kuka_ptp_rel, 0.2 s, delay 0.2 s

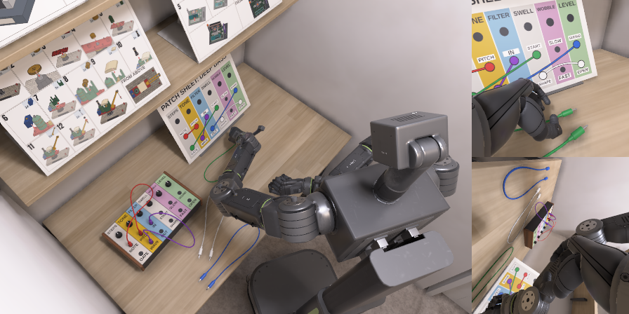R joints 56 20 -115 122 -35 -54 16, 336 123 980, 88 32 -36, -33 94 3, 12, tips 14 22 90, 14 57 92, 6 37 62, -9 33 56, -18 33 50. L joints 41 26 -66 70 8 -45 108, 630 133 849, 28 -42 -86, -82 -57 1, 12, tips 14 -22 91, 14 -57 91, 5 -37 62, -8 -34 55, -18 -33 50. Torso joints 842. Base. Camera -187 516 2187, 46 -21 -86, -32 -95 6

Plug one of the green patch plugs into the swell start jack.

R: GRIP(12.5)
L: PTP_REL {A1 -0.06, A2 0.09, A3 0.03, A4 0.14, A5 -0.02, A6 -0.03, A7 0.01}
L: GRIP(12.1)
